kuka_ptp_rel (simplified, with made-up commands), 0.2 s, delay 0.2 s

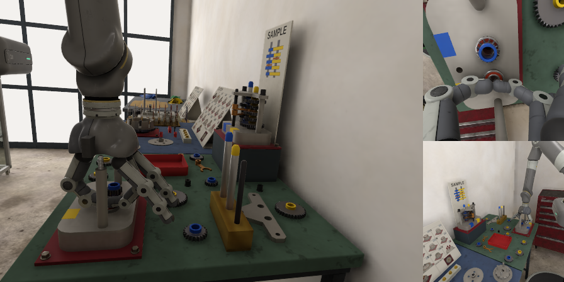R joints 43 43 3 131 -15 6 -7, 351 -249 45, 3 -1 -100, 92 -38 3, 0, tips 0 -13 151, 30 117 163, 0 8 154, -30 117 163. Torso joints 886. Base. Camera 356 -711 300, 37 89 -25, 93 -37 8

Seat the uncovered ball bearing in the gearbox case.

PTP_REL {A1 0.41, A2 -1.27, A3 0.35, A4 0.47, A5 -0.20, A6 0.91, A7 -0.39}
GRIP(4.1)
SET_thumb({thumb_x 0.0, thumb_y -2.1, thumb_z 1.1})
SET_index({index_x 0.0, index_y -4.6, index_z 2.9})
SET_middle({middle_x 0.0, middle_y 3.7, middle_z 2.1})
SET_ring({ring_x 0.0, ring_y -4.6, ring_z 2.8})
